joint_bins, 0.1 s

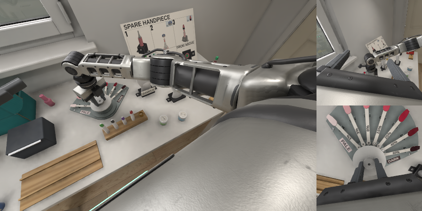R joints 64 0 -72 53 58 -85 24, 529 10 65, 5 2 -100, 44 -90 0, 31. L joints 14 40 1 133 -94 52 -42, 423 129 380, 54 -84 -7, -79 -48 -38, 110. Torso joints 464. Base. Head -33 56. Camera 100 -38 525, 47 -30 -83, -54 -84 0

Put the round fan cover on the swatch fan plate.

127 127 128 126 128 129 127 49 128 128 128 128 128 128 128 255 128 128 128 128 128 128
